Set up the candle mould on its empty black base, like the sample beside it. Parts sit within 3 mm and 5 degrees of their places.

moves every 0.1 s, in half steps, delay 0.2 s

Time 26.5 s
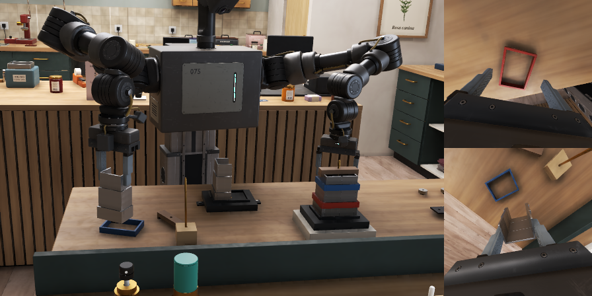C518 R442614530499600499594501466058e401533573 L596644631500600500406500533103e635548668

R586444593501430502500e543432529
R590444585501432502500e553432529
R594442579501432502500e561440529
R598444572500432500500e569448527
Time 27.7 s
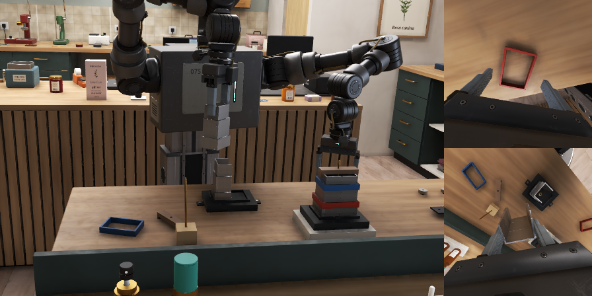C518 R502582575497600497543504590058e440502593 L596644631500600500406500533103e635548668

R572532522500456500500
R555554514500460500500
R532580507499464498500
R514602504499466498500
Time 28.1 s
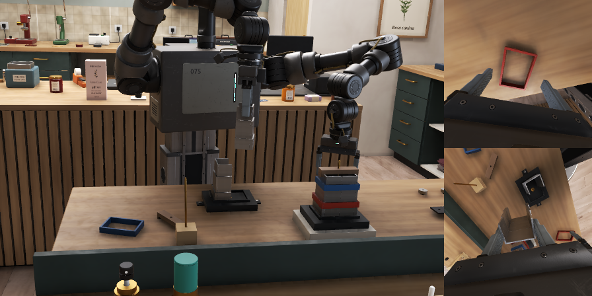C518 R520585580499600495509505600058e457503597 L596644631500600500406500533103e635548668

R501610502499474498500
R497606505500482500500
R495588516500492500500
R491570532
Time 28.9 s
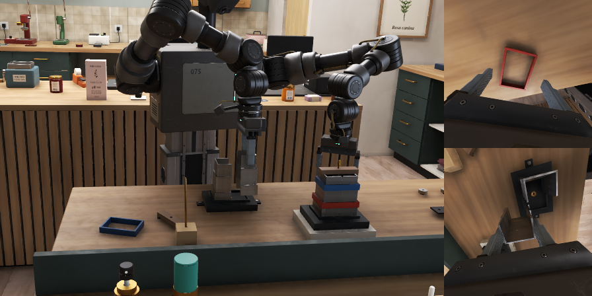C518 R521620589501600494484506599058e465520585 L596644631500600500406500533103e635548668

R488508542
R492508528
R496510514
R499510509
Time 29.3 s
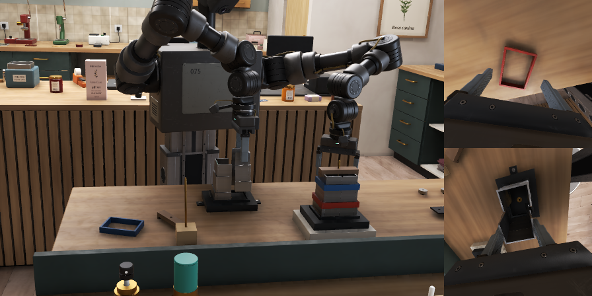C518 R518622600501600494484506599058e467519586 L596644631500600500406500533103e635548668

R497508505
R499504503
hold
hold
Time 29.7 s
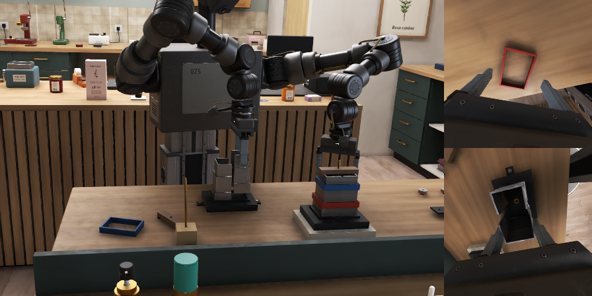C518 R517624601501600495484505599058e468520586 L596644631500600500406500533103e635548668

hold
R496504499 L503514501
R493508498 L503528501
R491510499 L504540501
R491510499 L504544501
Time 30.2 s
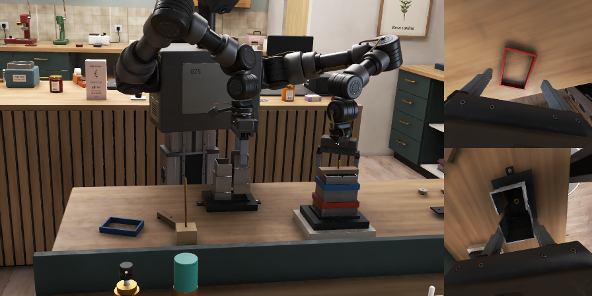C518 R517625601501600494484506599058e468521585 L596646631500600501406500533103e636550667

R494510500 L503536501498500501500e509538501
R496508501 L500524500498500501481e507534502
R497504503 L500514500e505522503
R499502503 L500508500500500500465
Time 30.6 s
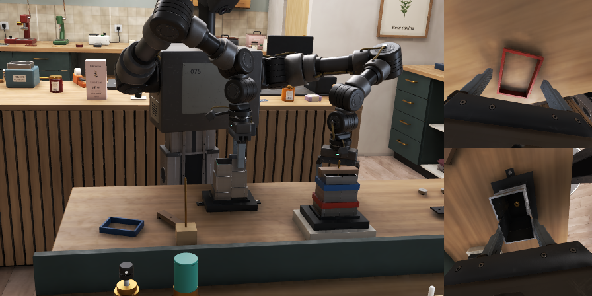C518 R516627601501600495484505599058e468522584 L597654631500600500406500533103e637555666

R499502498504500501500
R498504494509500501500
R498508494509502501500
R499510496 L500500500500500500492
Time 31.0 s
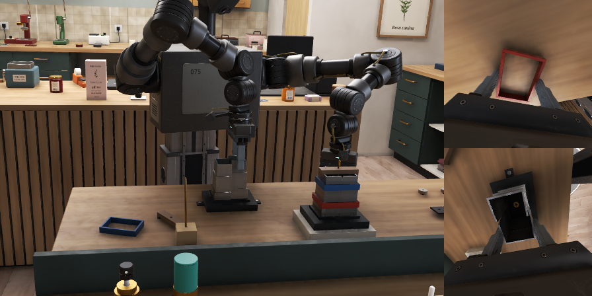C518 R516628601500600496484504599058e468523584 L597656631500600500406500533075e637558667

R500506500502500499500
hold
hold
R500500500500500500514
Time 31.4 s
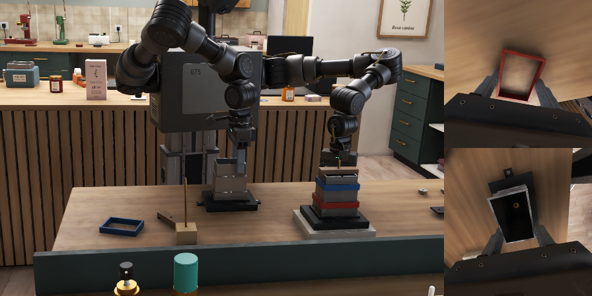C518 R516630600500600500484500599058e466526582 L597656631500600500406500533075e637558667

hold
hold
hold
R498490501
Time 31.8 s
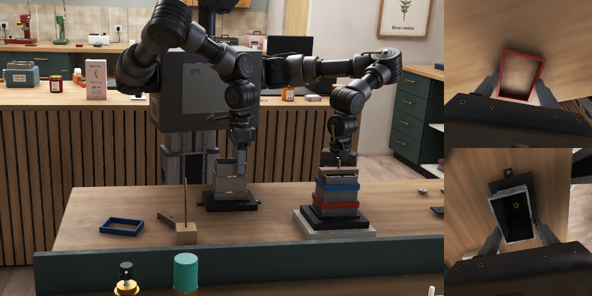C518 R516630600500600500484500599072e467526582 L597656631500600500406500533075e637558667

R498470501
R498450501 L498490501500500500490
R497434499500502500500e475452520 L498472501
R484434490500508500526 L491448497500502500500
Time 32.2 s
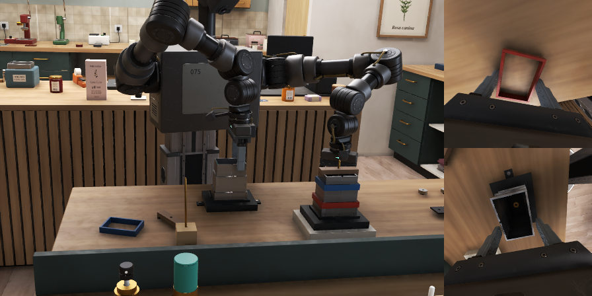C518 R515626600500600500484500599072e465524582 L597656631500600500406500533075e637558667

R464448478500520500500 L477426493500506500500
R443470465500538500500 L453414483503516501500
R429488455500560500500 L426412473503528501500
R428502449500580500500 L407422464504538501500e440430429
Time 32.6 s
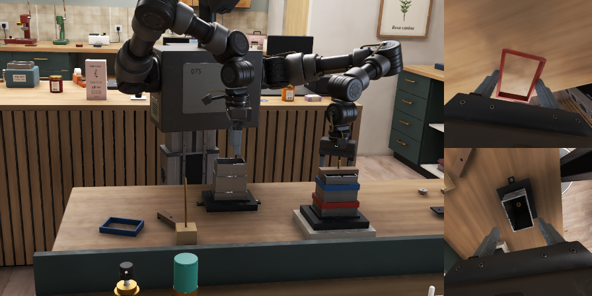C518 R511614597500600500495500600087e457515585 L594644630500600500407500536075e636552667

R429510453500590500500 L393434460505542503500e426432418
R434514458500592500500e435514481 L387446460505544503500e417442415
R435514460500596500500e436514482 L382452459505546503500e409452416
R436516462500596500500e438518482 L382458459505546503500e401458420
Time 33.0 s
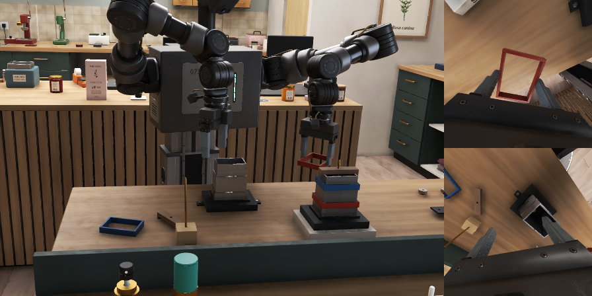C518 R496614587500600500550500586098e442517579 L574628622499600503420497560075e625538654

R437518459500594500500e438522484 L382460457505546503500
R436520457500594500500e437524486 L379460456504546501500
R435518460501594502500e438524488 L382460457504546501500
R437516461500594500500e439524492 L385462461504544501500
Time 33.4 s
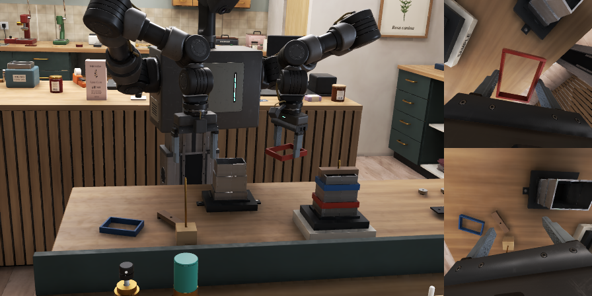C518 R483618578500600500594500534098e428521575 L550619614500600507445494583075e604528637

R437518461500594500500e439524494 L392470463503540501500
R437518461500596500500e441524498 L399478465502534499500
R437520459500596500500e441526500 L408488466502526499500
R437520459498594501500 L425502473500516500500
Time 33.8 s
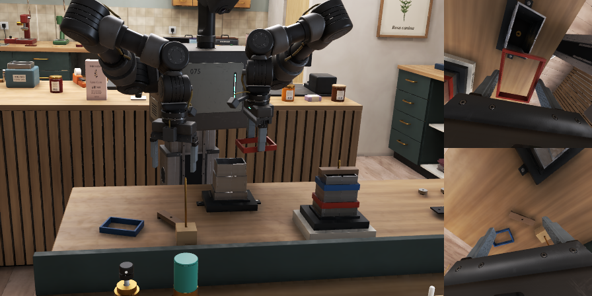C518 R468622569500600500590500457098e411527573 L523612604503599510476491597075e574521624

R437522461500594500500 L443516478500508500500
R439524460500594500500 L464524486500504500500
R439528460501594502500e455528504 L483526493
R442532462501584502500 L495522497
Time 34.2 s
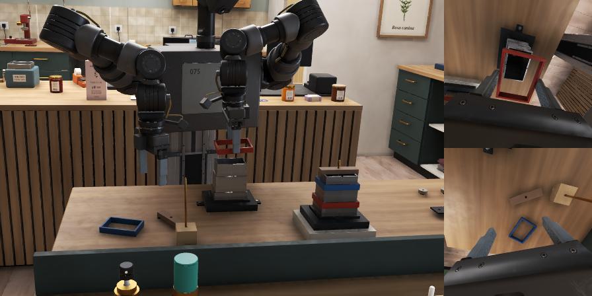C518 R456627561501600500549500413098e402532573 L511614599504599511484490598075e561523621

R444538463498572501500 L500518500
R450546467498552501500 L501512502
R461550475500532500500e473550494 L501508502
R474548485500516500500e481546493 L500504500
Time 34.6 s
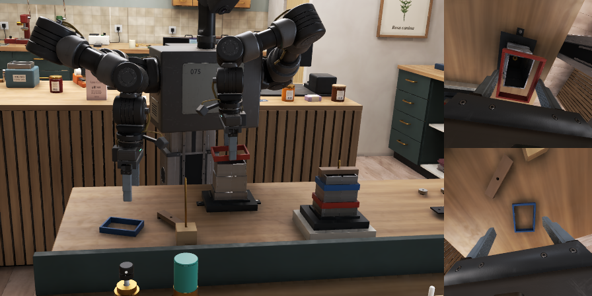C518 R444634553500600500494500400098e392539574 L509618599504599511484490598075e559526619

R489538493498506501500e492532494
R499524498
R503512501500500500500
R501506502 L501500502
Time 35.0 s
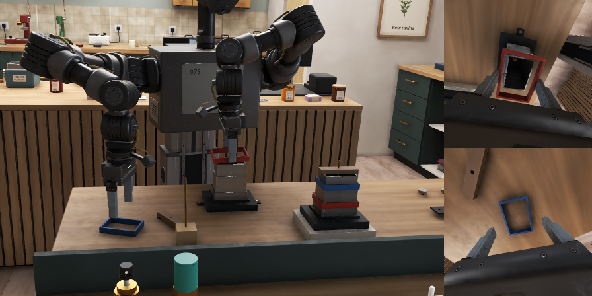C518 R439643550500600500483500401098e388548573 L509619599504599511484490598075e559527618

hold
hold
hold
hold
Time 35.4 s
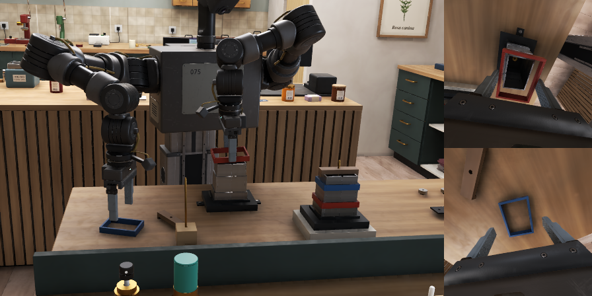C518 R439645550500600500483500401098e388549572 L509619599504599511484490598075e559527618

hold
L503510501
L503522501500498500500
L502534499
L501540497
L500538500
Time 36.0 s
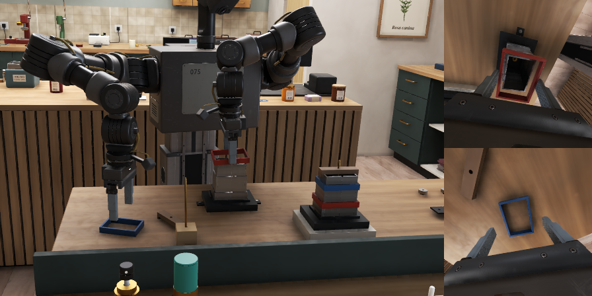C518 R439645550500600500483500401098e388549572 L510621599504599511483490598075e559529617

L498528501
L500518500
L502510499
L504506501499500503500
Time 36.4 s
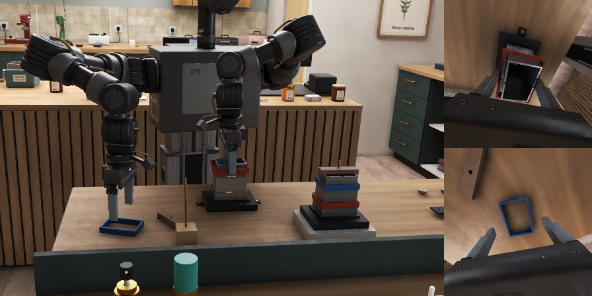C518 R439645550500600500483500401098e388549572 L509629599504599511483490598075e559534615

L505504503500500506500
L504504505499498509500
L502504506496498508500
L499506504489500504500
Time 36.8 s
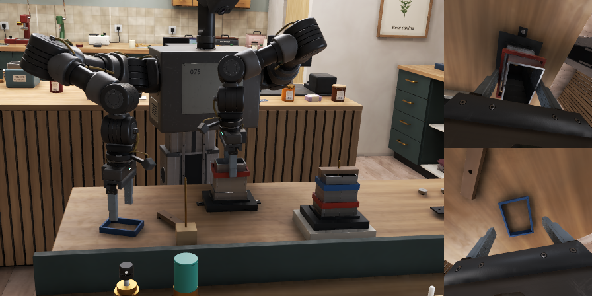C518 R439645550500600500483500401098e388549572 L510631599502599510483490598075e561536614

L499508503483502499500
L498504501487500498500
L498500501494500500500
hold
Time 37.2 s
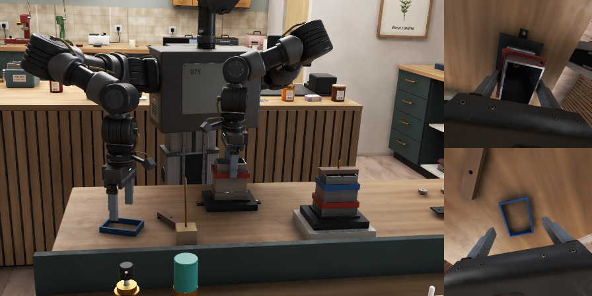C518 R439645550500600500483500401098e388549572 L510632599499600503483497599075e564536615

hold
R501514502 L500518500e492506496
R501528502 L500536500
R500542500500502500500 L499546498
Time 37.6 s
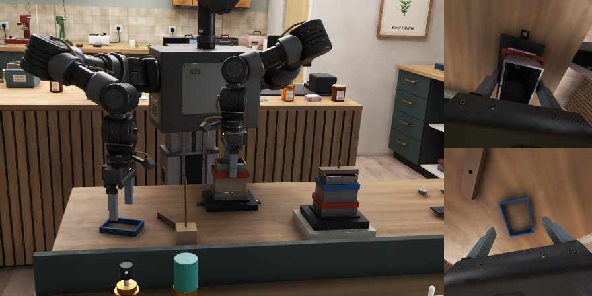C518 R439645550500600500483500401098e388549572 L510632599499600500483500599075e564536615

R500544500e501534491 L499542498
R500536500e496538493 L502532499
R500522500500500500479e499526496 L501518502
R499514503e499516498
